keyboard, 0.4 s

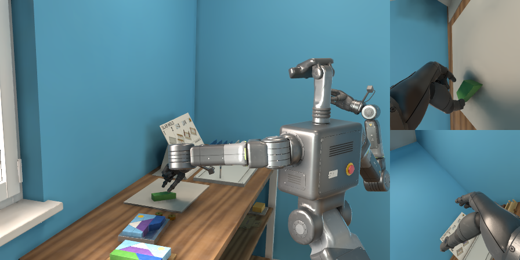R 596 277 2099, -100 -8 0, 3 -28 96, 96, tips 15 -12 123, 21 106 124, 4 106 125, -13 107 122, -28 104 102. L -108 674 1913, -56 78 -27, 42 0 -91, 30, tips 15 -16 124, 15 -78 126, 6 -43 74, -10 -40 66, -21 -40 59. Base. Camera 736, 0 21 98, 100 -2 0

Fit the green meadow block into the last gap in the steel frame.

L> f1 w1
